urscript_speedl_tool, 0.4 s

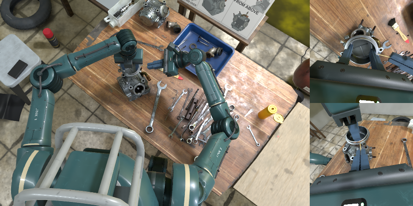R -4 931 477, -88 48 4, 5 -1 100, 1. L -92 938 474, -1 100 0, 100 1 -3, 47. Base. Camera 1098, 1 95 31, 100 -2 0

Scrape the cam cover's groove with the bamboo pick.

speedl(in_tool([0.002, 0.000, 0.002, 0.00, 0.00, 0.00]), a=5) # right
rq_move(255) # right
speedl(in_tool([0.005, 0.000, 0.000, 0.00, 0.00, -2.18]), a=5) # left
rq_move(140) # left
set_base([0.000, 0.000, 0.000])
